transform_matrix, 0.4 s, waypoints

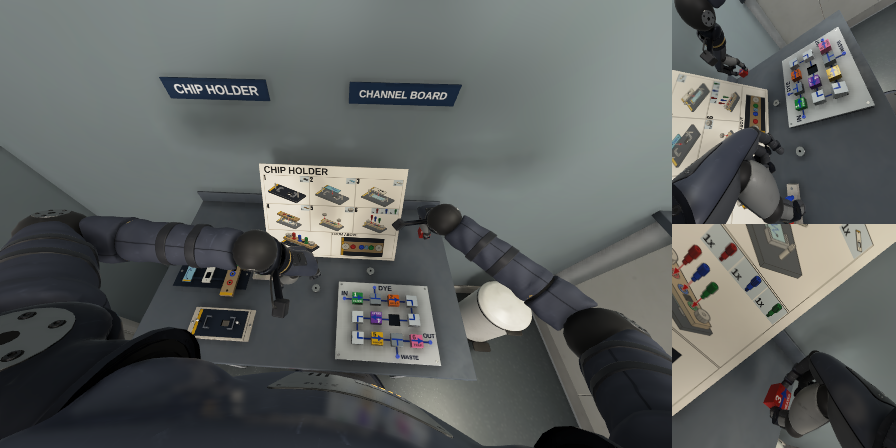R 589 -177 76, 3 -24 -97, 99 17 -2, 13, tips 15 26 124, 15 65 125, 7 44 69, -9 40 61, -21 40 55. L 320 158 131, -5 29 -96, -57 78 27, 47, tips 15 -4 124, 15 -89 125, 6 -44 74, -10 -41 66, -22 -39 60. Base. Head 12 54. Camera 121 15 699, 57 12 -81, 21 -98 0
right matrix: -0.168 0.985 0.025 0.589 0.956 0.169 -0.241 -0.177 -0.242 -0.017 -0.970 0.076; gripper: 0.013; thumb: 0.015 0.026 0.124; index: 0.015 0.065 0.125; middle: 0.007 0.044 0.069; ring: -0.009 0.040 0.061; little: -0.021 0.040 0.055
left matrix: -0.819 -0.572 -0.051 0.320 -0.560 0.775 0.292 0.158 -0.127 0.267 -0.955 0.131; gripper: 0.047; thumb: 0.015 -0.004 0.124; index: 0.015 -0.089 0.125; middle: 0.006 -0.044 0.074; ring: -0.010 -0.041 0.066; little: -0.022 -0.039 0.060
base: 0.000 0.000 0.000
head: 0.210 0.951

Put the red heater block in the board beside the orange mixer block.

right matrix: -0.445 0.893 0.065 0.535 0.869 0.448 -0.210 -0.165 -0.216 -0.037 -0.976 0.084; gripper: 0.000; thumb: 0.017 0.047 0.118; index: 0.018 0.045 0.118; middle: 0.007 0.044 0.066; ring: -0.010 0.040 0.058; little: -0.021 0.040 0.053
left matrix: -0.819 -0.572 -0.051 0.319 -0.560 0.775 0.292 0.158 -0.127 0.267 -0.955 0.131; little: -0.022 -0.039 0.059
head: 0.209 0.949
